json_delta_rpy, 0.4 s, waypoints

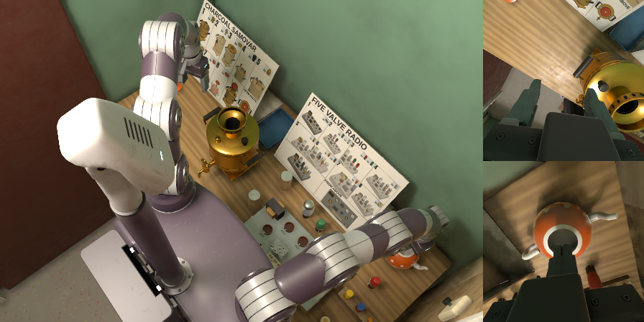R 569 -286 101, -2 0 -100, -26 -96 0, 1. L 343 486 333, 0 1 -100, 43 -91 -1, 66. Base. Camera -80 -311 1483, 28 37 -88, 78 -62 -2

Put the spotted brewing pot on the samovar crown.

{"right": {"position": {"x": 6.2, "y": -4.4, "z": -5.4}, "rotation": {"roll": -0.4, "pitch": -0.9, "yaw": 0.3}, "grip": 0.06}, "left": {"position": {"x": -0.7, "y": 0.4, "z": 0.0}, "rotation": {"roll": -0.1, "pitch": 0.0, "yaw": 0.0}}}
